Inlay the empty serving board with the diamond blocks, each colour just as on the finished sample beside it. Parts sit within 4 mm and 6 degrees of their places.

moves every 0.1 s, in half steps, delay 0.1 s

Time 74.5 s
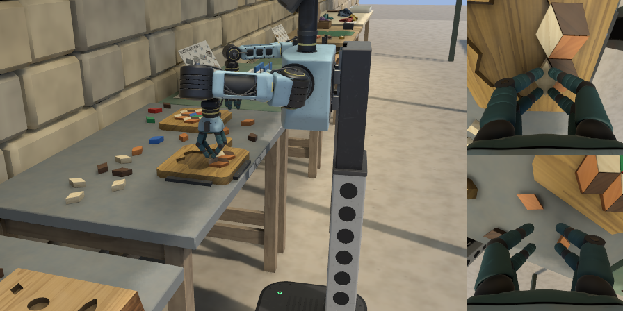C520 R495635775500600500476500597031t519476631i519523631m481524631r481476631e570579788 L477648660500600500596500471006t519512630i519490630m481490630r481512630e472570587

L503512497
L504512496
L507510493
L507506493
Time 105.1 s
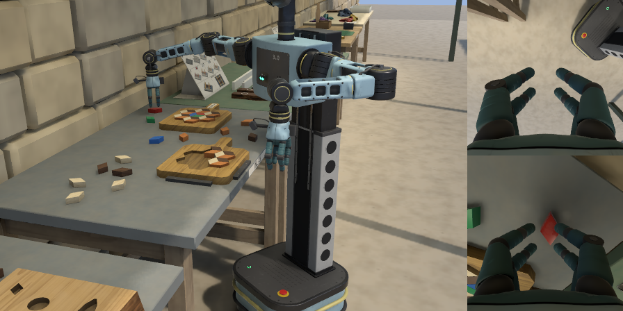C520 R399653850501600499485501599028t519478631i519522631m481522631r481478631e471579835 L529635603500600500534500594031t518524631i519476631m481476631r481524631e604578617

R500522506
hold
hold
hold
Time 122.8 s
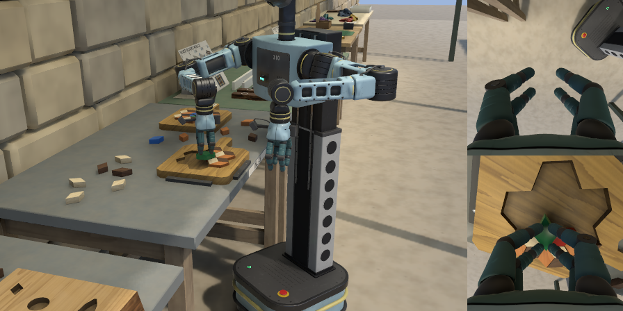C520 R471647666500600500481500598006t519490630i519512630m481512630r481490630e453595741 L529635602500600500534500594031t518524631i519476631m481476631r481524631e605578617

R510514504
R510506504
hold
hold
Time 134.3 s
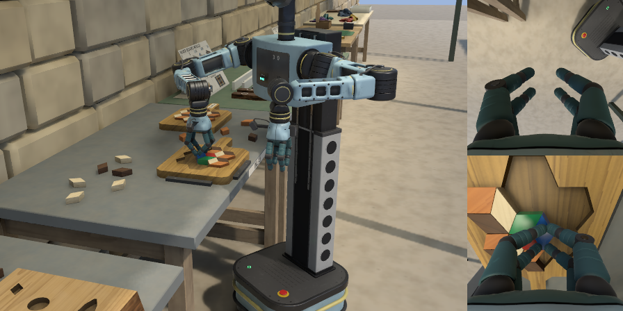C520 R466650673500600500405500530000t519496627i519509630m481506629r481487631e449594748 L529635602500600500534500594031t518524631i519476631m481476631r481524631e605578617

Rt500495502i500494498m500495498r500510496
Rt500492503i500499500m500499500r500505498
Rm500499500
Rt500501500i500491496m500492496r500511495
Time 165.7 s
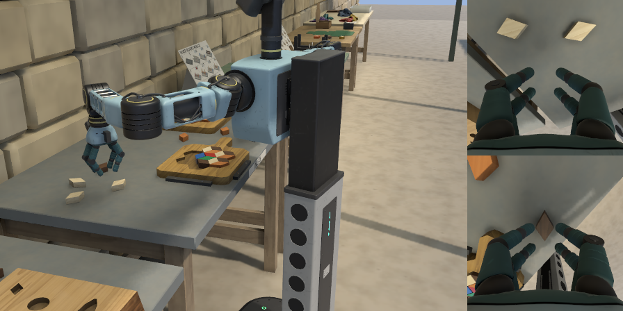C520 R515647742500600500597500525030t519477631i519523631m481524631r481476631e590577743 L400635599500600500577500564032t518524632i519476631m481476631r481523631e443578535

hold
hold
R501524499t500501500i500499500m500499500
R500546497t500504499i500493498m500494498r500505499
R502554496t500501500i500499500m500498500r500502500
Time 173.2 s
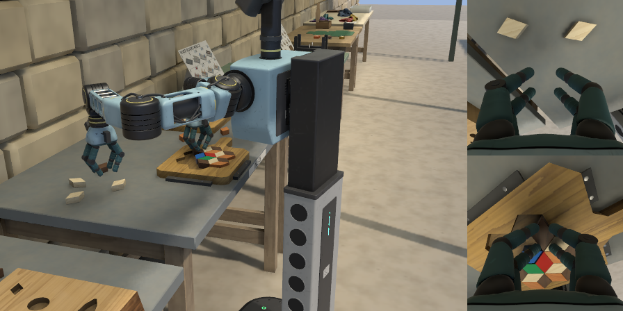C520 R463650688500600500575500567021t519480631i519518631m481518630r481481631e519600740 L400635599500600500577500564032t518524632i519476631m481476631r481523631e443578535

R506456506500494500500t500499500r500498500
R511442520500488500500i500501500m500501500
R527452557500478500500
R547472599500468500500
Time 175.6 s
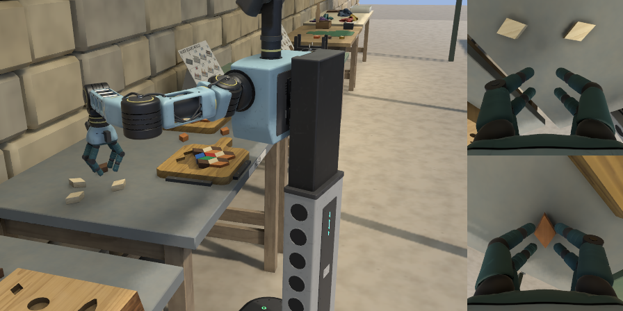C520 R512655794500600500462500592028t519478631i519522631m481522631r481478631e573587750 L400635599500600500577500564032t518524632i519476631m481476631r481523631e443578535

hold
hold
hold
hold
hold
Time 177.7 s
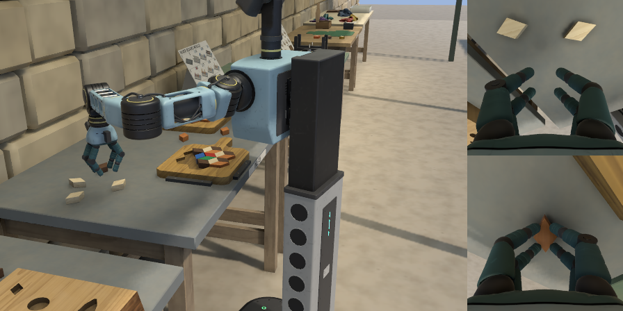C520 R511656794500600500461500592008t519487630i519512630m481513630r481488630e573587750 L400635599500600500577500564032t518524632i519476631m481476631r481523631e443578535

R501476499t500504499i500494498m500495498r500506498
R497454489i500492497m500494498r500507497
R492436474500502500500t500505498i500491496m500492497r500509496
R482430443t500506498i500490496m500491497r500510496
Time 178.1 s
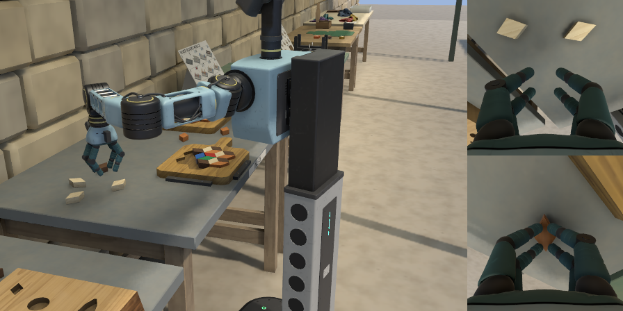C520 R511651793500600500461500592005t519489630i519511630m481512630r481489630e574585750 L400635599500600500577500564032t518524632i519476631m481476631r481523631e443578535

R470438416500504500500t500507497i500489495m500490496r500511495
R459458387499506499500i500487494m500489495r500513494
R452478366t500508496i500486493m500487494
R450492354497506500500t499509496i500485493m500486494r500515493e489498505
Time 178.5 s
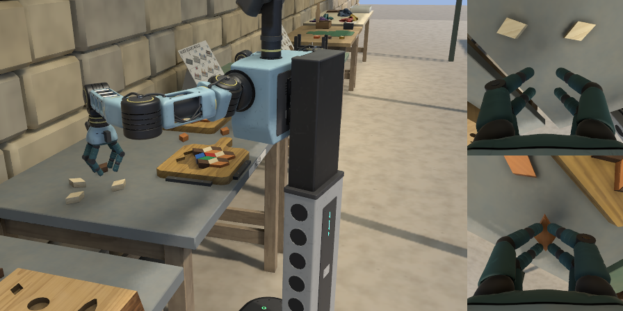C520 R505641778500600501464499593005t519489630i519511630m481512630r481489630e576583749 L400635599500600500577500564032t518524632i519476631m481476631r481523631e443578535

R450498352t499510496i500484492m500485493r500516492
R450498352499506501500
R450500349
R451500347497506500500
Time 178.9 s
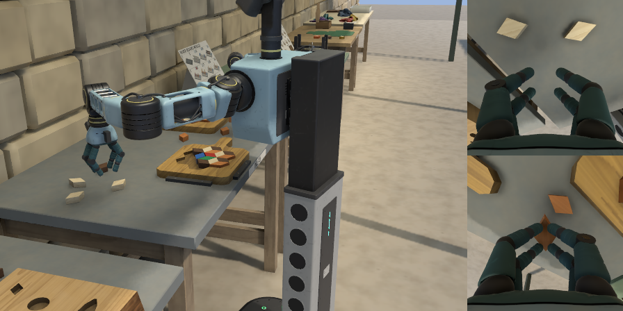C520 R496640753500600501466499594005t519489630i519511630m481512630r481489630e572585751 L400635599500600500577500564032t518524632i519476631m481476631r481523631e443578535

R453500349
R453500349497506500500
R456500349e397524505
R457500348499506501500
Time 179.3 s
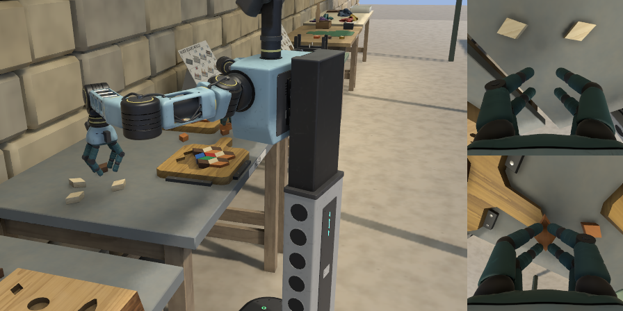C520 R487640727500600501469500595005t519489630i519511630m481512630r481489630e557589753 L400635599500600500577500564032t518524632i519476631m481476631r481523631e443578535

R457498348
R457500348499506501500
R458500349
R458500349497506500500
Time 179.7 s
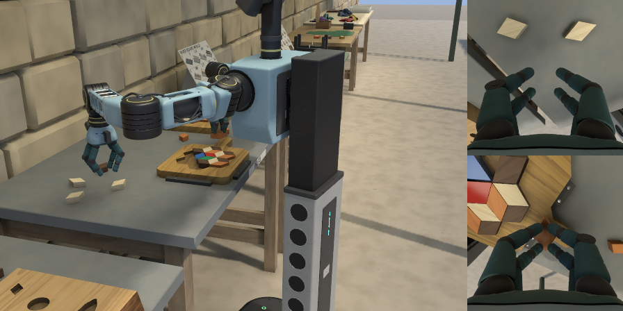C520 R479640701500600501472499596005t519489630i519511630m481512630r481489630e534594749 L400635599500600500577500564032t518524632i519476631m481476631r481523631e443578535

R460498348
R463498348499506501500
R464500349e376498408
R468506356499506501500e392482410
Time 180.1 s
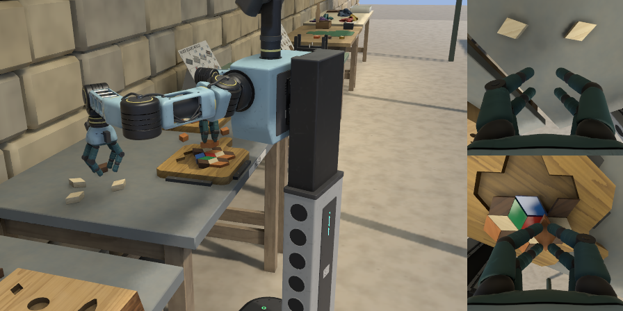C520 R472640675500600501475499597005t519489630i519511630m481512630r481489630e510597735 L400635598500600500577500564032t518524632i519476631m481476631r481523631e443578535

R472510372
R477514398499504501500
R485516426
R493512457
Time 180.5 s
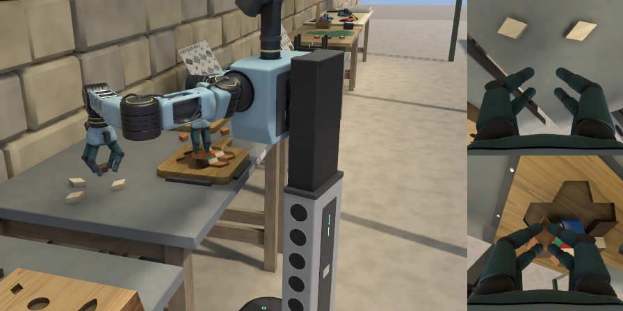C520 R467642653501600501478499598005t519489630i519511630m481512630r481489630e497595721 L400635598500600500577500564032t518524632i519476631m481476631r481523631e443578535

R498508480
hold
hold
R503498500499500501500
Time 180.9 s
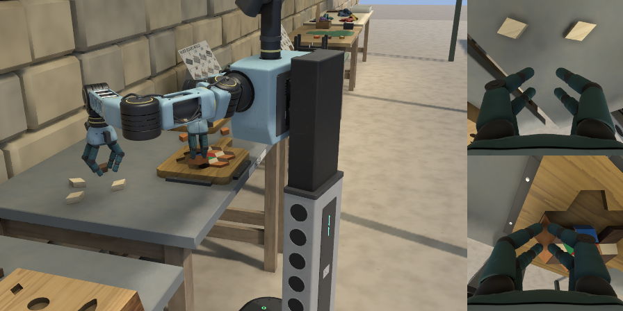C520 R466644649500600501478500598005t519489630i519511630m481512630r481489630e496595719 L400635599500600500577500564032t518524632i519476631m481476631r481523631e443578535

hold
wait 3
R504500502
R506500503
hold
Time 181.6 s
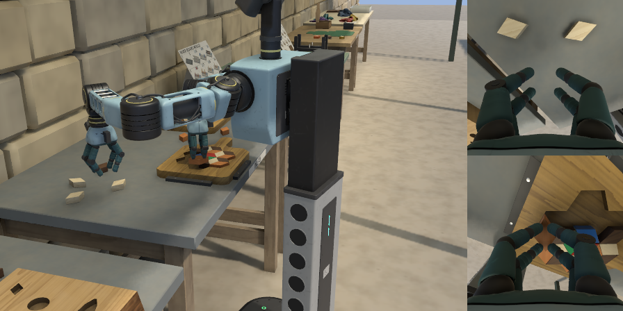C520 R466644649500600500478500598005t519489630i519511630m481512630r481489630e496596720 L400635598500600500577500564032t518524632i519476631m481476631r481523631e443578535

hold
hold
hold
R503502500500504500500
R501504499
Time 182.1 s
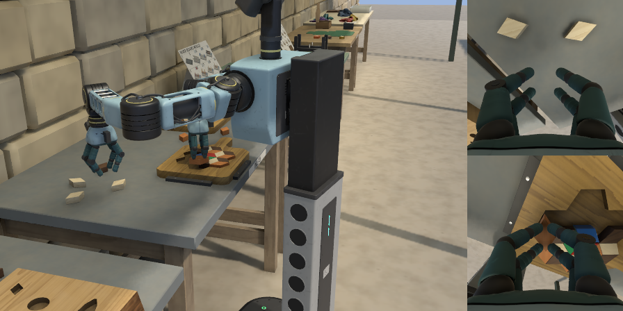C520 R466644650500600500478500598005t519489630i519511630m481512630r481489630e497596720 L400635598500600500577500564032t518524632i519476631m481476631r481523631e443578535

R501508499500504500500
R501510499
R503512500
R503510503
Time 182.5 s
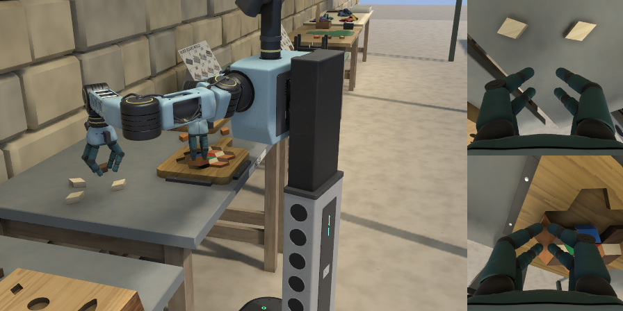C520 R466645649500600500480500598005t519489630i519511630m481512630r481489630e497596719 L400635598500600500577500564032t518524632i519476631m481476631r481523631e443578535

R504508507
R504508507
R504510504
R504510502
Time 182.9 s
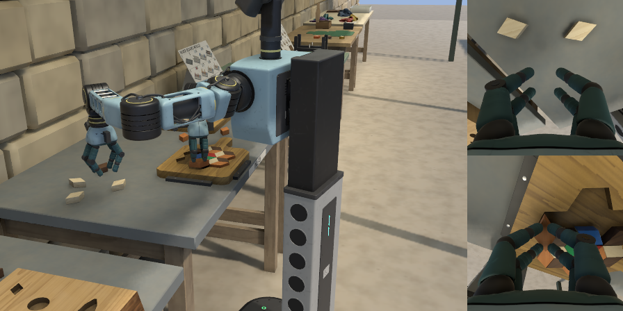C520 R466647650500600500480500598005t519489630i519511630m481512630r481489630e497597720 L400635598500600500577500564032t518524632i519476631m481476631r481523631e443578535

R503512500
R504510499
R507510499
hold
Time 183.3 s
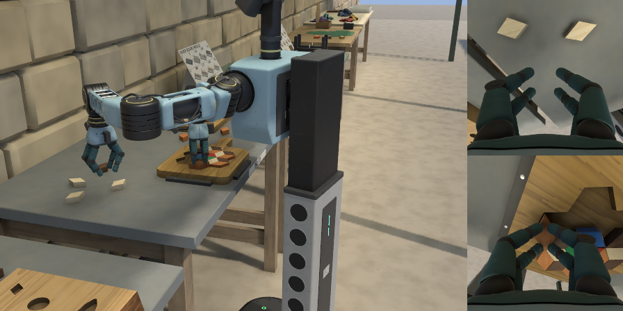C520 R466649650500600500480500598005t519489630i519511630m481512630r481489630e497598720 L400635598500600500577500564032t518524632i519476631m481476631r481523631e443578535

hold
hold
R504502499i500483492
Rt499506497i500488494m500489495r500512494
R506502500t499498500i500499499m500499499r500501499
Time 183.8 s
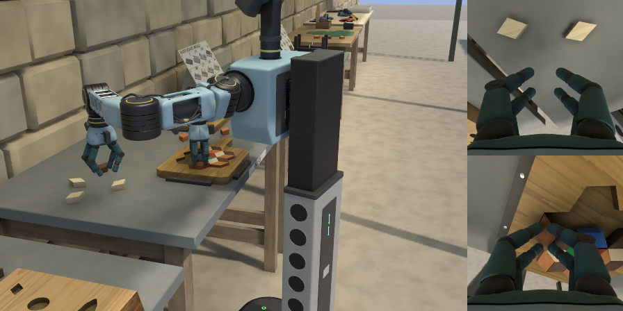C520 R467650650500600500481500598005t519490630i519511630m481512630r481489630e498598720 L400635598500600500577500564032t518524632i519476631m481476631r481523631e443578535

R506498500t499490501i500509501m500508501r500491501
R504488499t500488501i500511501m500510501r500489501
R503472503500502500500i500511501m500510502r500489501
R503454511500510500500i500506501r500494501
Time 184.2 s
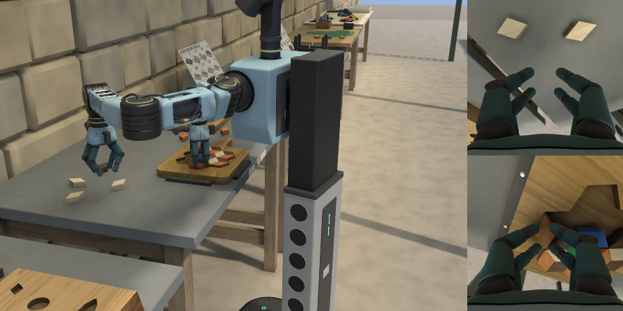C520 R467649650500600500481500598022t519480631i519518631m481518630r481482631e497597720 L400635598500600500577500564032t518524632i519476631m481476631r481523631e443578535

R505444528500520500500t500499500i500502500m500502500r500498500
R514456570500540500500
R521476612500556500500
R526492644500568500500
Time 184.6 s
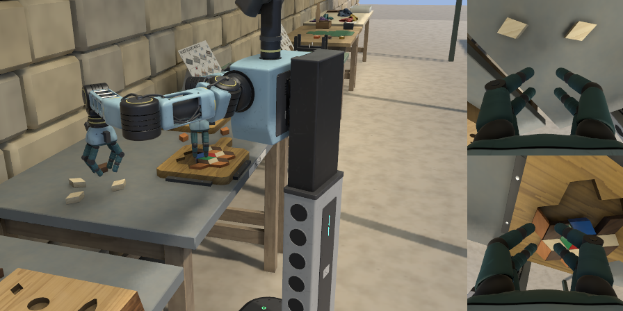C520 R468641657500600500496500600028t519478631i519522631m481522631r481478631e503595728 L400635598500600500577500564032t518524632i519476631m481476631r481523631e443578535

R529498655501572499500
R530500656500574497500
R529502655501574499500
R529500655501574499500
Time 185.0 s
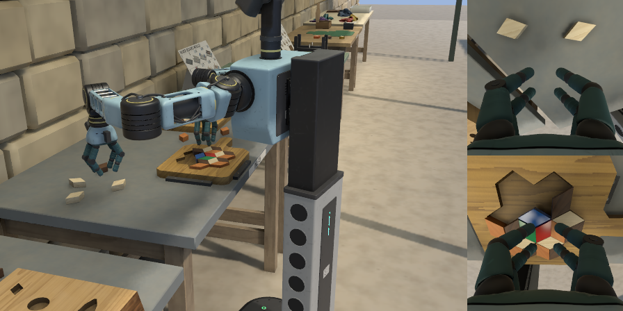C520 R472640684500600499538501592028t519478631i519522631m481521631r481478631e523594745 L400635599500600500577500564032t518524632i519476631m481476631r481523631e443578535

R529500655501574499500
R530500656501574499500
R530502656501574499500
R530500656503574500500
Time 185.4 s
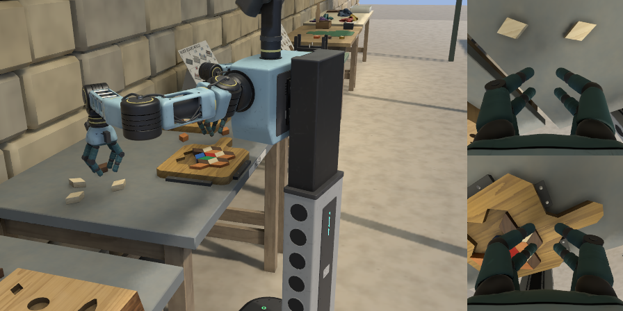C520 R477640710500600499574501567028t519478631i519522631m481522631r481478631e544591752 L400635598500600500577500564032t518524632i519476631m481476631r481523631e443578535

R529502658503574500500
R529510655503574500500
R529520655501574499500
R529534652501576499500
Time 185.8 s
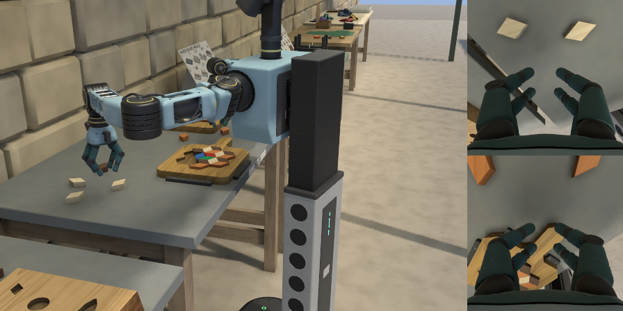C520 R481641737500600499596500528028t519478631i519522631m481522631r481478631e558589753 L400635598500600500577500564032t518524632i519476631m481476631r481523631e443578535

R526546644501574499500
R521554615503564500500
R516554581503550500500
R510548546503532500500
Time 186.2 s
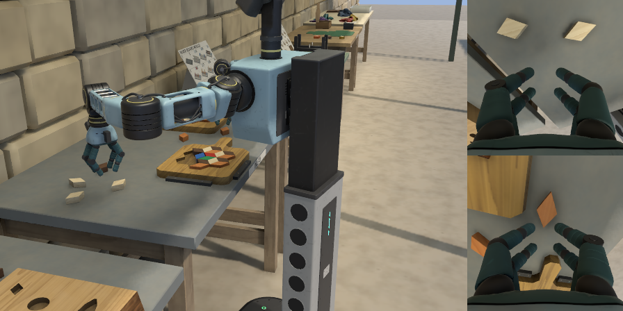C520 R485649760500600499599500487028t519478631i519522631m481522631r481478631e561590752 L400635599500600500577500564032t518524632i519476631m481476631r481523631e443578535

R508538520
R504522507503506500500
R503510500
hold
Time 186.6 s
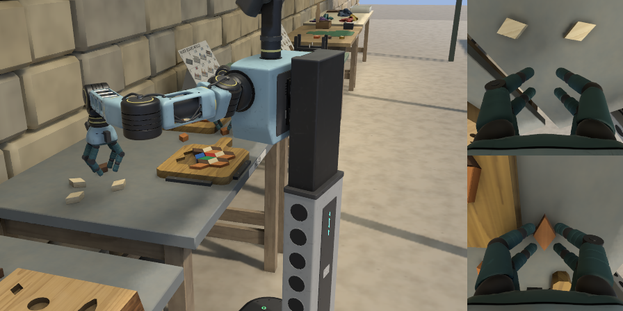C520 R486655764500600500597500476028t519478631i519522631m481522631r481478631e561591752 L400635599500600500577500564032t518524632i519476631m481476631r481523631e443578535

hold
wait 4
R500498497
hold
hold
